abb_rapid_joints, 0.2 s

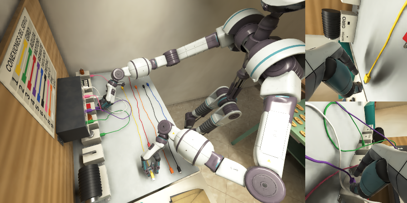R joints 59 9 -49 52 87 -43 -118, 889 101 56, 70 26 -67, -32 95 4, 9, tips 21 38 153, 24 79 155, 9 55 90. L joints 37 60 -60 110 -2 -100 54, 524 514 46, -24 72 -65, -93 -36 -5, 11, tips 21 -36 153, 23 -80 155, 9 -54 93. Torso joints 554. Base. Camera 647 699 869, -12 -64 -76, -99 2 14
T_ROB_R: MoveAbsJ [59.4,9.1,-49.1,52.4,86.8,-42.6,-117.9], vmax, fine, tool0;
T_ROB_R: g_MoveTo 8.8;
T_ROB_R: Set_thumb [21.3,37.6,153.2];
T_ROB_R: Set_index [23.6,78.9,155.1];
T_ROB_R: Set_middle [9.0,54.7,89.7];
T_ROB_L: MoveAbsJ [37.3,60.0,-59.9,109.8,-1.6,-100.5,53.5], vmax, fine, tool0;
T_ROB_L: g_MoveTo 11.0;
T_ROB_L: Set_thumb [21.5,-35.9,153.2];
T_ROB_L: Set_index [23.1,-80.2,154.8];
T_ROB_L: Set_middle [8.8,-54.4,93.0];
Set_torso [553.9];
Set_base [0.0,0.0,0.0];

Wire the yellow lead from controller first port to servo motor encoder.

T_ROB_R: MoveAbsJ [57.7,13.4,-50.8,61.8,82.7,-42.2,-109.3], vmax, fine, tool0;
T_ROB_R: g_MoveTo 9.2;
T_ROB_R: Set_thumb [21.3,36.6,153.2];
T_ROB_R: Set_index [23.6,79.9,155.1];
T_ROB_R: Set_middle [8.0,54.7,92.1];
T_ROB_L: g_MoveTo 11.3;
T_ROB_L: Set_thumb [21.3,-36.0,153.2];
T_ROB_L: Set_index [23.0,-80.0,154.8];
T_ROB_L: Set_middle [8.0,-54.2,92.8];
Set_base [0.1,0.0,0.0];
